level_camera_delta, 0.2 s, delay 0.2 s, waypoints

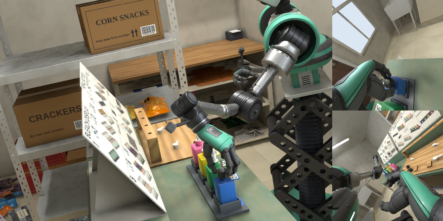R 286 524 1657, 45 1 -89, -89 1 -45, 51, tips 15 14 124, 24 80 126, 6 80 125, -10 40 66, -21 39 60. L 62 576 996, 1 100 0, -79 1 61, 32, tips 15 -22 124, 24 -69 126, 6 -69 126, -10 -40 66, -21 -39 60. Base. Camera 707, -6 34 94, 99 17 0

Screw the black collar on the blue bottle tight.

R500499501501500500499t500500500i500500500m500500500r500500500l500500500 L501501500500500500492t500496500i500506500m500504500r500500500l500500500 B500500500
